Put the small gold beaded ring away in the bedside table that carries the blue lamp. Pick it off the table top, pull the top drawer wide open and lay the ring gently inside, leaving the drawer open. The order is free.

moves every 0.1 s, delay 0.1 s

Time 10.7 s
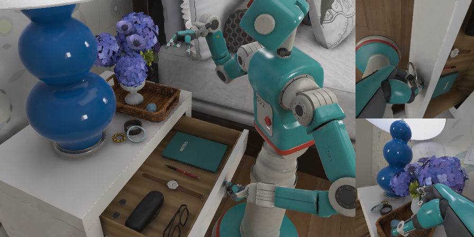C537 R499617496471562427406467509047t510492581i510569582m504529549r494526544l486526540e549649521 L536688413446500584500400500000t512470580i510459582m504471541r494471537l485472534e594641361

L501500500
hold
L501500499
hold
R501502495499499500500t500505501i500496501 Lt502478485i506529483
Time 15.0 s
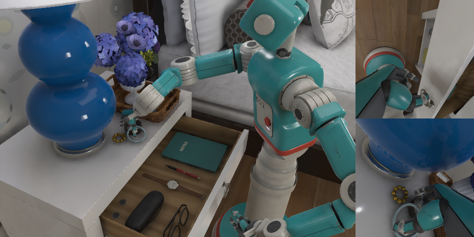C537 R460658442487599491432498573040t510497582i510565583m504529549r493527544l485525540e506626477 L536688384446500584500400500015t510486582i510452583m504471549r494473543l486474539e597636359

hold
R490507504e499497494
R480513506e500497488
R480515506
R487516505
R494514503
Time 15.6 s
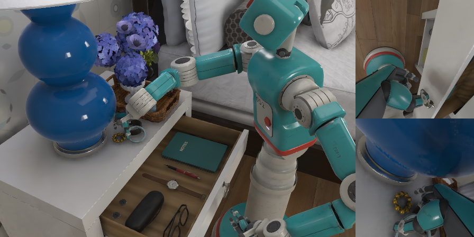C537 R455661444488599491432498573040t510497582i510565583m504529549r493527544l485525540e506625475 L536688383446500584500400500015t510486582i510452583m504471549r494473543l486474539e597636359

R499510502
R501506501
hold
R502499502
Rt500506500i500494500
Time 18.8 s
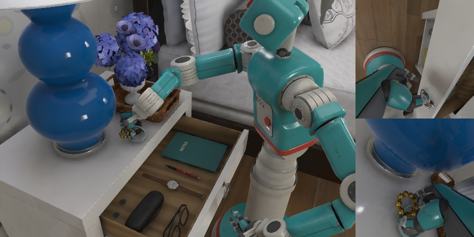C537 R460659440488599491431498573024t510508582i510553583m504529543r494527539l486526535e506624476 L536688383446500584500400500015t510486582i510452583m504471549r494473543l486474539e597636359

R535505482500494500500e499495496
R540510478500493500500t502510499i501491499e500498490
R541515476500493500500i501490499e502501484
R541519475500493500500t502512499i501489499r500501499e503501478
R539524475500494500500t501513498i501488498m500500499l500501499
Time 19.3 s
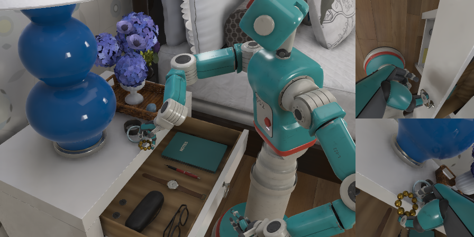C537 R475663431488599490425498566024t510508582i510553583m504529543r494527539l486526535e506622473 L536689383446500584500400500015t510486582i510452583m504471549r494473543l486474539e597636359

R536528475500494499500t500514498i501487498r500500498
R532533477500496499500t500514498i501486498r499500499
R528538480499498500500
R521542485499499500500t500509499i500491499
R514542490499499500500t500508499i500492499e521531486
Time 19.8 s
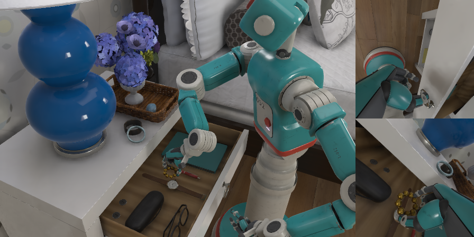C537 R495680416489599489419498558023t510508582i510553583m504529542r493528537l486527534e511631460 L536688383446500584500400500015t510486582i510452583m504471549r494473543l486474539e597636359

R507539495t500509499i501491499m500500501e521532493 L501499501
R503533500t500511499i501489499e519527496
R501525502t500508499i501492499r500500501e515517496
R501517501l500500501
R501512501
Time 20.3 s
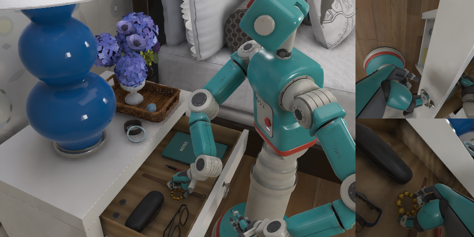C537 R499700413490599488418498558023t510508582i509553583m504529543r493528538l486527534e521645455 L536688383446500584500400500015t510486582i510452583m504471549r494473543l486474539e597636359

R501509501
R500505502
hold
Rt500510499i501491499
Rt500512499i502490499
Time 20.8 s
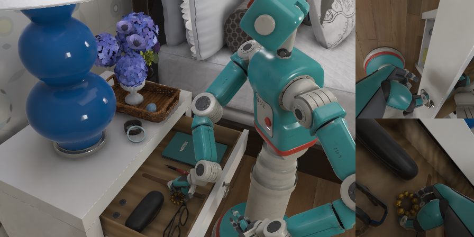C537 R499704413490599488418498557024t510507582i509553583m504529543r493528539l486527535e523646454 L536688383446500584500400500015t510486582i510452583m504471549r494473543l486474539e597636359

R501499501t500507500i501494500
Rt500502500i500498500
Rt500499500i499501500
Rt500496500i499503500
Rt500494500i500505500
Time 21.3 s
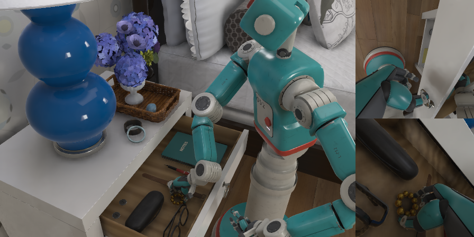C537 R499704413490599488418498557024t510507582i510554583m504529543r493528539l486527535e523646454 L536688383446500584500400500015t510486582i510452583m504471549r494473543l486474539e597636359

Rt500488500i500511500m500500503r500499502l500499502
Rt500488499i501508500m500500504r500499503
Rm500500504r500500502l500500502
R500498501t499500500m500500503r500500502l500500501
R500490501t500503501
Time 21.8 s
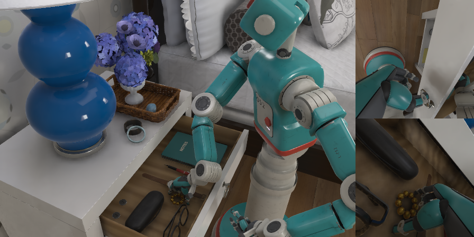C537 R499704413490599488418498557042t510495582i510565583m504529546r493527541l485526537e523646454 L536688383446500584500400500015t510486582i510452583m504471549r494473543l486474539e597636359

R501481501l500500501
R501471502t500502500r500500501
R500464502l501500501
R500456501e483476504
R501451501e482466501
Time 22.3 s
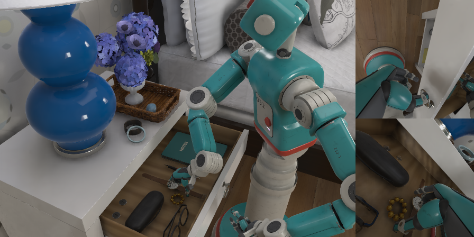C537 R499693413490599488418498557040t510497582i510565583m504529549r493527543l485527538e518642457 L536688383446500584500400500015t510486582i510452583m504471549r494473543l486474539e597636359

R501452502e484462500
R501457502e488464499
R501464502e492469500
R501473502e496476499
R501485501
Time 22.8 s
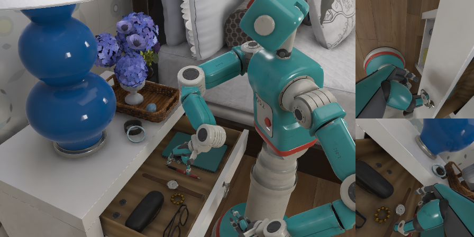C537 R499670414489599488418498557040t510497582i510565583m504529549r493527543l486527539e510623457 L536689383446500584500400500015t510486582i510452583m504471549r494473543l486474539e597636359

R501495501
hold
hold
hold
hold
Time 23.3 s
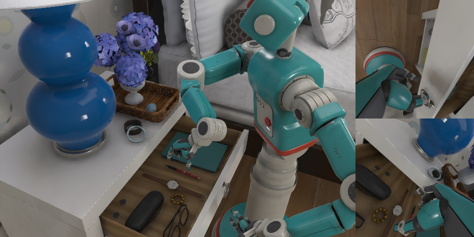C537 R499666414490599488418498557040t510497582i510565583m504529549r493527543l486527539e510620457 L536688383446500584500400500015t510486582i510452583m504471549r494473543l486474539e597636359

hold
hold
hold
hold
hold
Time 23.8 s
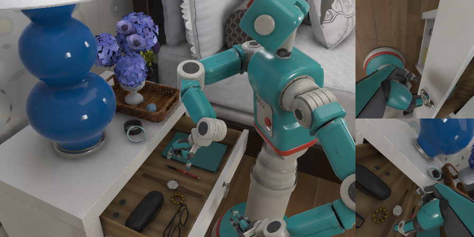C537 R499666414490599488418498557040t510497582i510565583m504529549r493527543l486527539e510620457 L536688383446500584500400500015t510486582i510452583m504471549r494473543l486474539e597636359

done
